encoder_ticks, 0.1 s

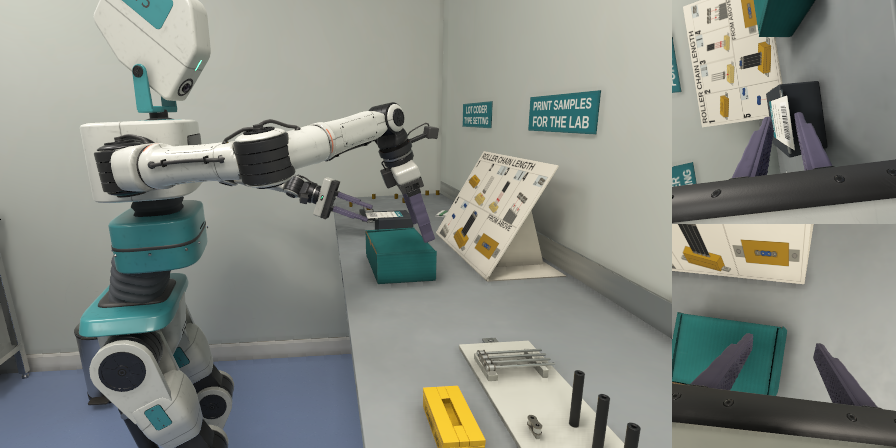R joints 94 37 -84 74 -96 78 46, 649 -214 141, 36 12 -93, -10 -98 -17, 88. L joints 47 62 -64 109 15 -24 152, 623 209 85, 86 -39 -33, -34 5 -94, 32. Torso joints 369. Base. Camera 308 -1092 389, 16 96 -24, 98 -17 -4
3115,2466,1097,2892,950,2936,2566,88,2581,2748,1322,3292,2223,1780,3777,32,369,0,0,2048

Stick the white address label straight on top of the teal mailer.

3115,2466,1097,2892,950,2936,2566,48,2581,2748,1322,3292,2223,1780,3777,0,369,0,0,2048
